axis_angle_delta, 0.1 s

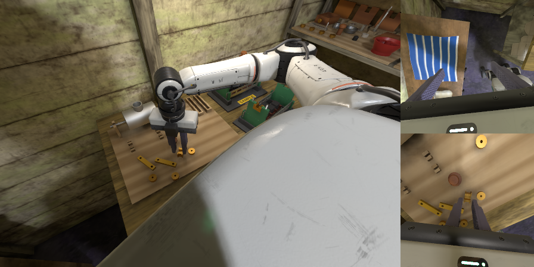R 403 -241 54, 0 0 -100, -81 -59 1, 26. L 466 398 295, 0 0 -100, 0 -100 0, 128. Base. Head -46 50. Camera 124 -55 530, 45 -46 -77, -72 -70 0

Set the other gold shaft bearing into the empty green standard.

right position: 0.1 -0.1 -0.7; rotation: 0.49 -0.51 0.71 0.7
left position: 0.0 0.0 0.0
base: 0.0 0.0 0.0
